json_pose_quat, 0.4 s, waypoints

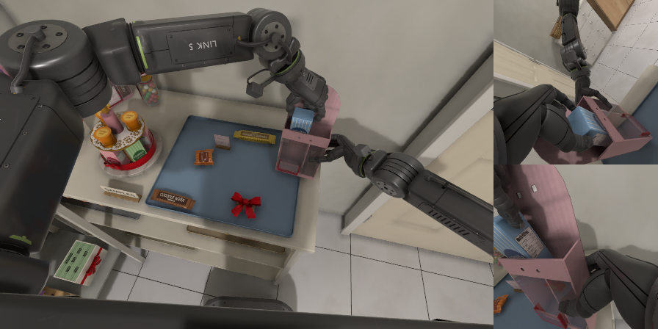R 509 -152 134, 16 81 -56, 97 -24 -7, 42, tips 13 11 105, 17 66 105, 3 66 105, -10 66 102, -23 61 92. L 516 -103 252, 22 -5 -97, 29 96 2, 27, tips 13 -11 105, 13 -64 105, 5 -38 53, -9 -35 47, -18 -35 43. Base. Head 3 56. Camera 125 2 631, 55 3 -83, 6 -100 0
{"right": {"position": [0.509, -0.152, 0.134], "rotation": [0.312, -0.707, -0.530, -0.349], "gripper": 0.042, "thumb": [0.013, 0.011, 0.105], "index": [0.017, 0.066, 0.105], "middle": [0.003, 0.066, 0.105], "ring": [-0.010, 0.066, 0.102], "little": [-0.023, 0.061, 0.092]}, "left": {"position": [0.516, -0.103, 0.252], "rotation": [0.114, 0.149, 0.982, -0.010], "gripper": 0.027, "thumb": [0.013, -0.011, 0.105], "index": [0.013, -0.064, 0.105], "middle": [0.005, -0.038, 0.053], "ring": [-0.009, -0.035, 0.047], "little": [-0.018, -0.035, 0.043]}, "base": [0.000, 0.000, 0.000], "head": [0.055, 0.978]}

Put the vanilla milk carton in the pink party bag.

{"right": {"position": [0.492, -0.147, 0.138], "rotation": [0.387, -0.732, -0.483, -0.286], "gripper": 0.027, "thumb": [0.014, 0.042, 0.096], "index": [0.017, 0.049, 0.102], "middle": [0.004, 0.056, 0.103], "ring": [-0.010, 0.062, 0.101], "little": [-0.022, 0.061, 0.092]}, "left": {"position": [0.526, -0.106, 0.241], "rotation": [0.107, 0.149, 0.983, -0.006], "gripper": 0.012, "thumb": [0.014, -0.023, 0.104], "index": [0.014, -0.053, 0.103], "little": [-0.018, -0.034, 0.043]}}
